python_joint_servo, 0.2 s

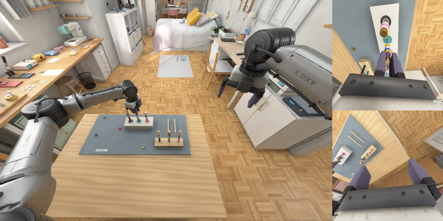R joints 111 5 -98 54 -70 98 -131, 624 -13 431, 0 0 -100, 0 -100 0, 94. L joints 77 66 -84 91 85 -85 -49, 523 457 171, 0 0 -100, 96 27 0, 13. Torso joints 378. Base. Camera 227 41 705, 56 35 -75, 53 -85 0
right.servo_j([1.942, 0.089, -1.702, 0.946, -1.214, 1.709, -2.283])
right.gripper.move(0.094)
left.servo_j([1.341, 1.153, -1.458, 1.585, 1.477, -1.477, -0.863])
left.gripper.move(0.013)
torso.move(0.378)
base.move(0.000, 0.000, 0.000)

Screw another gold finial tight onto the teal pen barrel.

right.servo_j([1.943, 0.088, -1.701, 0.943, -1.214, 1.711, -2.285])
left.servo_j([1.352, 1.156, -1.470, 1.585, 1.487, -1.468, -1.346])
left.gripper.move(0.000)
torso.move(0.376)
